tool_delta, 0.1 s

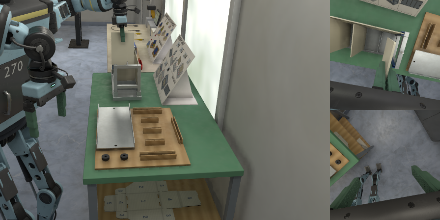R -279 444 781, 0 100 0, -31 0 -95, 110. L -186 465 1686, 8 100 1, 16 -1 -99, 2. Base. Camera 772, 2 45 89, 100 -5 0

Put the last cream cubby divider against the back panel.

R500500501500500500500 L498480546500500500498 B500500500
